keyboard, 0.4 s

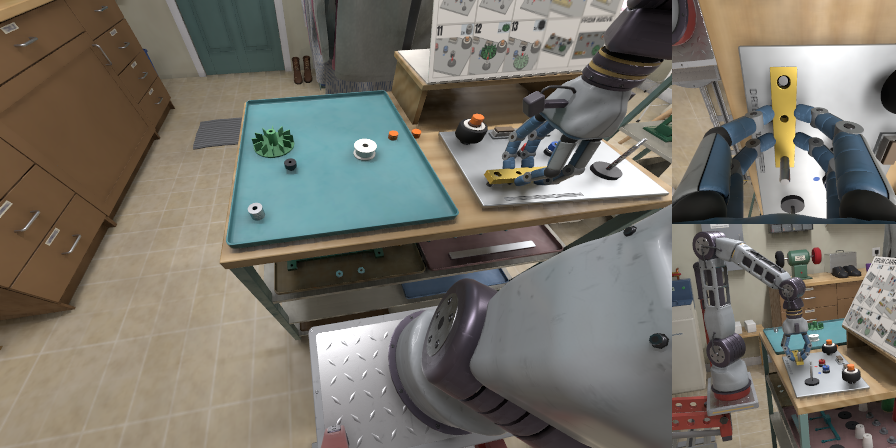R 345 276 313, 0 100 -1, -10 1 100, 20, tips 18 -17 146, 18 18 146, -18 18 146, -18 -18 146. Base. Camera 317, 0 81 58, 100 0 0

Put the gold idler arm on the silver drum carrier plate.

> f14 x15
